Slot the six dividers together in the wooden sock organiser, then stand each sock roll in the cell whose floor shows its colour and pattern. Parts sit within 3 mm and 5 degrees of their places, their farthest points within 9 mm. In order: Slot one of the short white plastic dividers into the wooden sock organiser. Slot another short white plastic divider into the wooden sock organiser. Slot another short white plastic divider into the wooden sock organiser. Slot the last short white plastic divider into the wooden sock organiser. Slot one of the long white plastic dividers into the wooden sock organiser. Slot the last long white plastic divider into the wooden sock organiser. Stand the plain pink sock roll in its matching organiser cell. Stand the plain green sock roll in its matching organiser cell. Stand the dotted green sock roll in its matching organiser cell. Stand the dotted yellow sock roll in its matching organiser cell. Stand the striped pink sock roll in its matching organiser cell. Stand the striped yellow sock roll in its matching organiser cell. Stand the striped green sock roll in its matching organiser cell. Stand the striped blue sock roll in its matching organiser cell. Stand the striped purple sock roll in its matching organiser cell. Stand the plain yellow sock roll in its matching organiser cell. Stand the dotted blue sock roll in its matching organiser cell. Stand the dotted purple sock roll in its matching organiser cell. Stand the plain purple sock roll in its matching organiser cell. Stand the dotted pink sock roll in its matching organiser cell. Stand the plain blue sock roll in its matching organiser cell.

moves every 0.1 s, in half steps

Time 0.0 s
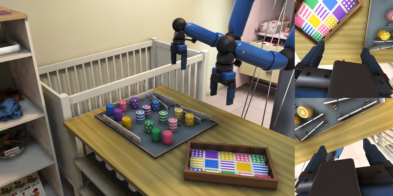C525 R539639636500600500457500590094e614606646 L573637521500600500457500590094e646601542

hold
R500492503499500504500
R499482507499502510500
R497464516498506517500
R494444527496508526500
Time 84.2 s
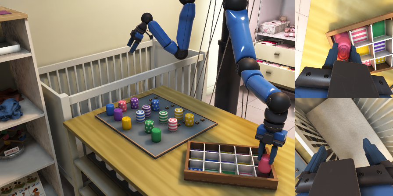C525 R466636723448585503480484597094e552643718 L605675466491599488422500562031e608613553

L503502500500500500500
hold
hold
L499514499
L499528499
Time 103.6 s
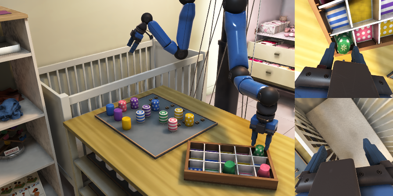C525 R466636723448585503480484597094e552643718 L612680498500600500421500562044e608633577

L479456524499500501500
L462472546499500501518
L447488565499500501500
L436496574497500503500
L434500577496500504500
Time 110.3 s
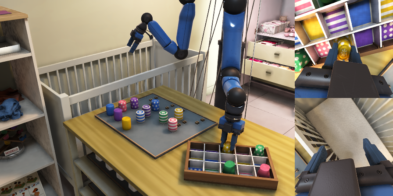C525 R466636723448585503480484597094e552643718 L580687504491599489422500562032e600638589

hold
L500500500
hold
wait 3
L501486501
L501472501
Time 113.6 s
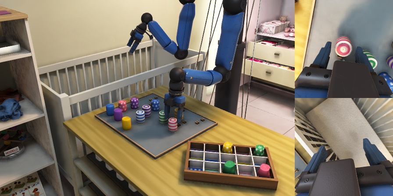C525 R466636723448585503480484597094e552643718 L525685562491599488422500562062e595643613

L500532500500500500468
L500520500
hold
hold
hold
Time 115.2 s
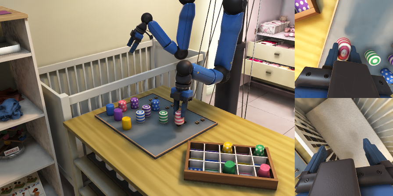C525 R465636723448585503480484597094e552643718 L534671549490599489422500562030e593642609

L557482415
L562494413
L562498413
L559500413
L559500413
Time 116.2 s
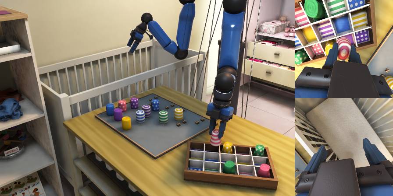C525 R466636723448585503480484597094e552643718 L568669500490599489422499562030e594634582

L560498414
L559498413
L557498415
L559500416
L556502419
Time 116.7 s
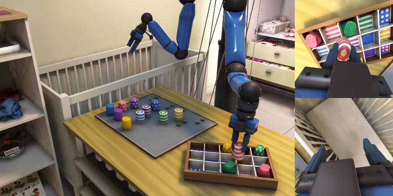C525 R466636723448585503480484597094e552643718 L584670476490599489422499562030e599623563

L542512438
L526522462
L512530481
L501528493
L499516501
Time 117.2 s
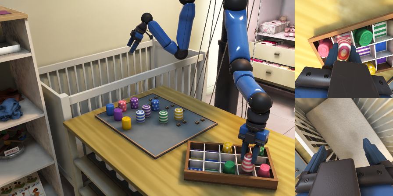C525 R466636723448585503480484597094e552643718 L589676469491599489422499562030e601615555

hold
hold
hold
L500514500
L500528500
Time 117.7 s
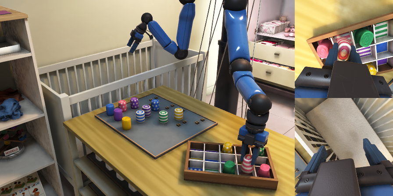C525 R466636723448585503480484597094e552643718 L589678469491599489422500562030e601616555

L499536501
L500538500
L500530500
L500518500499500499514
L500508500
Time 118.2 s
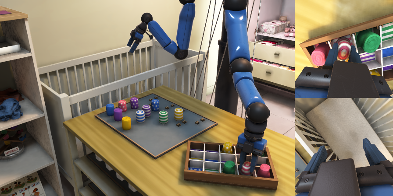C525 R466636723448585503480484597094e552643718 L589686469491599488422500562030e601615554

hold
L500500500
hold
hold
hold
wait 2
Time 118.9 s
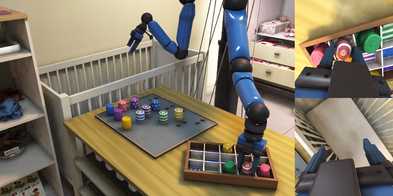C525 R466636723448585503480484597094e552643718 L589687469491599488422501562044e601615554

L500486500
L500470500
L500458503
L498456509
L489470528
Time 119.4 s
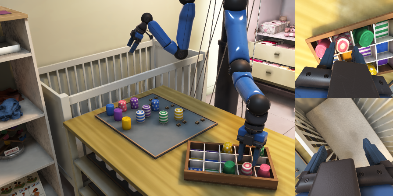C525 R466636723448585503480484597094e552643718 L589677470491599488422501562044e601617556

L476486551501500501518
L465494576
L458498592
L456502600500500500500
L455502602
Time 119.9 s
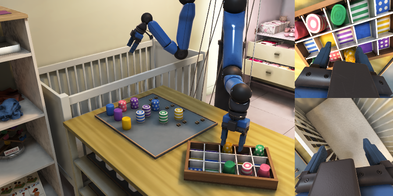C525 R466636723448585503480484597094e552643718 L578676494491599488421500562062e598631575

L453502600
L455502599
L455502599
L455500599
L456500600
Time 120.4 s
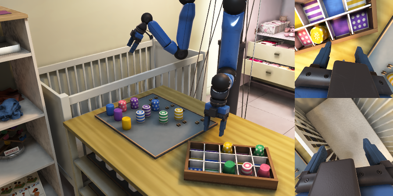C525 R466636723448585503480484597094e552643718 L566676521491599488421501562062e598640598

L455502602
L453502600
L455502599
L455502599
L455502599
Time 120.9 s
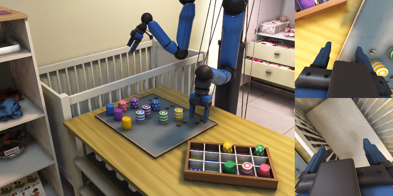C525 R466636723448585503480484597094e552643718 L553676549491599488421501562062e603643616

L455500599
L453500600
L452502599
L453504598
L456506595
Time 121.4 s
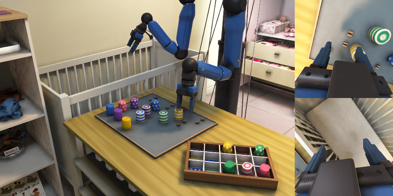C525 R466636723448585503480484597094e552643718 L541677577491599487421501562062e610643623

L461510586
L471514560
L482516532
L492510515
hold
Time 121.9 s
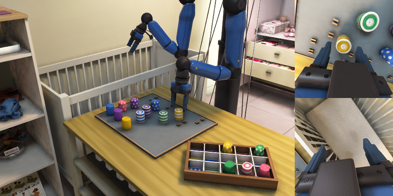C525 R466636723448585503480484597094e552643718 L536679588491599488421500562062e613643623

L499500501
hold
L499504499
L499520499
L500534500
L503538500
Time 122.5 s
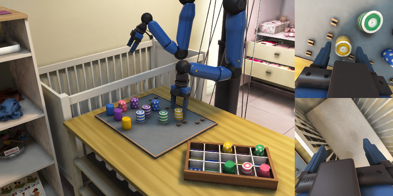C525 R466636723448585503480484597094e552643718 L535685588491599488422500562062e613643623

L500532500500500500468
L500518500
L500506500
hold
L500500500
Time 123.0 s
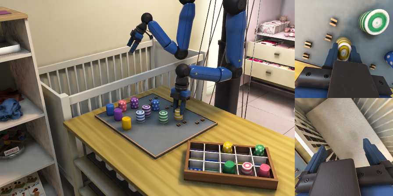C525 R466636723448585503480484597094e552643718 L536688588491599488421500562030e614643624

hold
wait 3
L500488500
L500472497
L501452484
L504440466
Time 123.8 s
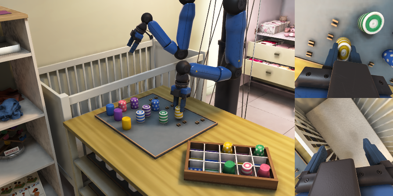C525 R466636723448585503480484597094e552643718 L536682587491599488422500562030e613643623

L506448439
L509464414
L510480405500500500500
L508490400
L510496399
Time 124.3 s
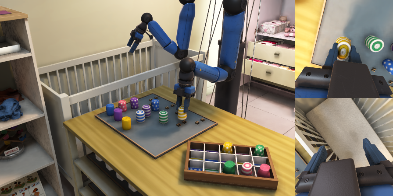C525 R466636723448585503480484597094e552643718 L538674567490599489422499562030e602643617

L511500400
L511500400
L510500399
L508500398
L510500399
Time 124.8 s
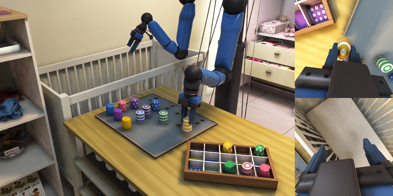C525 R466636723448585503480484597094e552643718 L540673539491599489422499562030e592641602

L511500400
L510498399
L508500400
L508502400
L509504409
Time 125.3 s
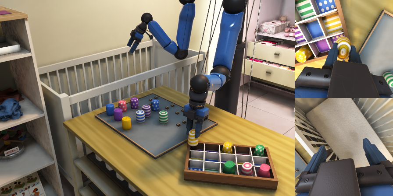C525 R466636723448585503480484597094e552643718 L543674508491599489422500562030e586633583

L508508419
L505512443
L503512470
L501506490
hold
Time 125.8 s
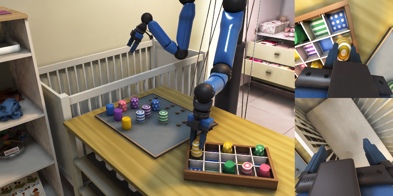C525 R466636723448585503480484597094e552643718 L545676494491599489422500562030e584627573

hold
hold
hold
L500514500
L500530500
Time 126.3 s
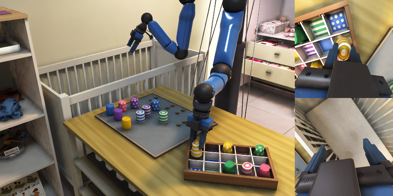C525 R466636723448585503480484597094e552643718 L545677494491599488422500562030e584627573

L500538500
L500540500
L500532500
L501518501500500500513
L501508501
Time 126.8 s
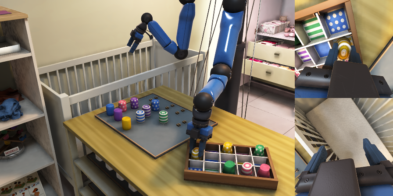C525 R466636723448585503480484597094e552643718 L545686494491599489422500562030e584627573

L500504500
hold
hold
hold
hold
hold
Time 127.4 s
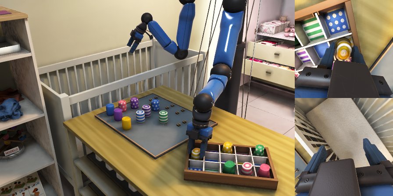C525 R466636723448585503480484597094e552643718 L545687494491599489422500562043e584627573

L501486501
L501470501
L499454501
L496446510
L486456536
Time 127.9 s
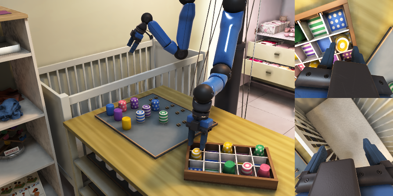C525 R466636723448585503480484597094e552643718 L544677496491599488421500562043e584628574

L477476565500500500519
L469488585
L467496597
L467500600
L465502600
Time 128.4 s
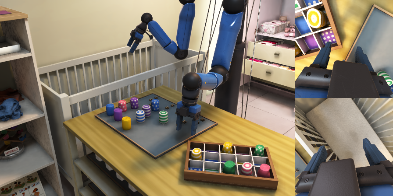C525 R466636723448585503480484597094e552643718 L535674521491599488421500562062e585636590

L465502600
L465500600
L465500600
L466500598
L466500598
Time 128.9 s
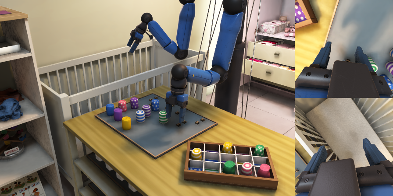C525 R466636723448585503480484597094e552643718 L526674549491599488421500562062e589640605

L465500600
L465502600
L466506598
L468510592
L472516580
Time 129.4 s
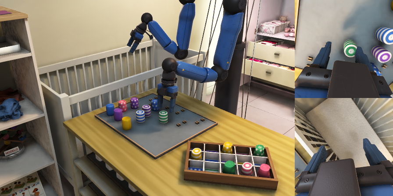C525 R466636723448585503480484597094e552643718 L517676576491599488421501562062e591642614

L480520552
L490520526
L496514510
hold
hold
hold
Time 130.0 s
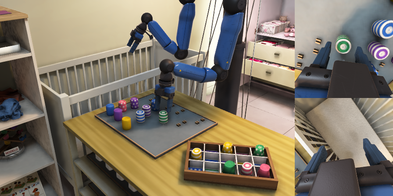C525 R466636723448585503480484597094e552643718 L514680582491599488421500562062e592642615

L500518500
L500536500
L501540501
L500532500500500500468
L500518500
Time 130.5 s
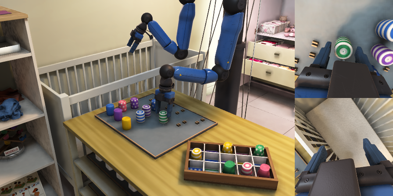C525 R466636723448585503480484597094e552643718 L515687582491599488421500562062e594643616

L500506500
hold
hold
hold
hold
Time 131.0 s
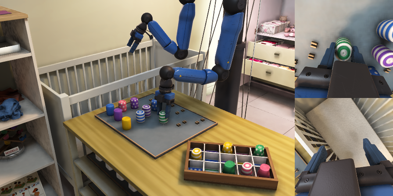C525 R466636723448585503480484597094e552643718 L514688582491599488421500562035e594643616

hold
hold
L500488500
L501470499
L504444490
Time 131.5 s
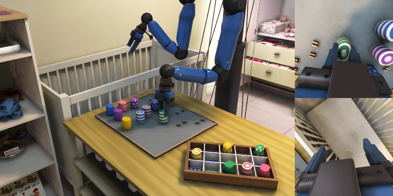C525 R466636723448585503480484597094e552643718 L515685582491599488422500562030e593643616

L509426478
L519428455
L530442430
L536460414
L537478407
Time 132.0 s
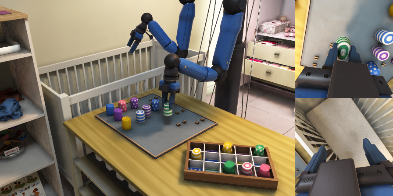C525 R466636723448585503480484597094e552643718 L521668567491599489422500562030e590642611

L538490403
L538496403
L540498404
L540500404
L538500403
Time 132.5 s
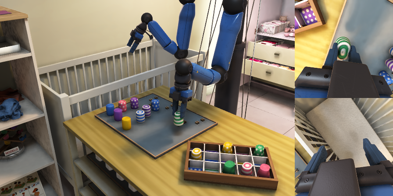C525 R466636723448585503480484597094e552643718 L531667540491599489422500562030e587639600

L540500404
L540500404
L538500403
L538498403
L540498404
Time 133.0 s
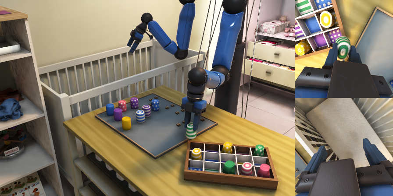C525 R466636723448585503480484597094e552643718 L542667512491599489422500562030e586634585

L540498404
L539500406
L537504404
L539508406
L533520415
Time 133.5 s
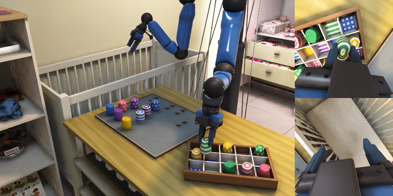C525 R466636723448585503480484597094e552643718 L552668488491599489422499562030e586623566

L527534430
L516536458
L506528484
L500514497
hold
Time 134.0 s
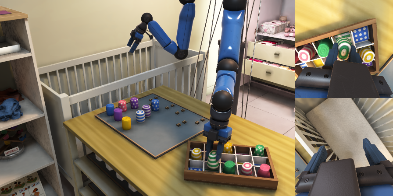C525 R466636723448585503480484597094e552643718 L558676475491599489422500562030e587616558

L499500501
hold
hold
hold
hold
L499512501
